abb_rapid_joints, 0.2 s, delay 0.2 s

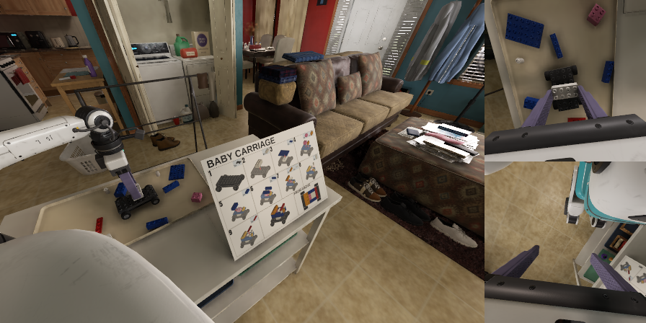R joints 113 52 -70 136 -51 104 -88, 242 -185 285, 0 0 -100, 0 100 0, 128. L joints 101 108 -104 101 -94 87 -26, 269 599 80, 1 0 -100, -32 -95 0, 62. Torso joints 327. Base. Head 35 38. Camera 141 50 529, 65 45 -62, 57 -82 0
T_ROB_R: MoveAbsJ [113.5,52.1,-70.3,136.4,-51.3,103.7,-88.1], vmax, fine, tool0;
T_ROB_R: g_MoveTo 128.0;
T_ROB_L: MoveAbsJ [101.2,108.4,-103.6,100.6,-94.0,87.4,-26.0], vmax, fine, tool0;
T_ROB_L: g_MoveTo 62.3;
Set_torso [327.4];
Set_base [0.0,0.0,0.0];
Set_head [35.0,38.0];

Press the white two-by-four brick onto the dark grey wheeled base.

T_ROB_L: MoveAbsJ [100.3,109.2,-104.3,100.2,-93.9,86.2,-23.7], vmax, fine, tool0;
T_ROB_L: g_MoveTo 52.3;
Set_base [-0.2,0.0,0.0];
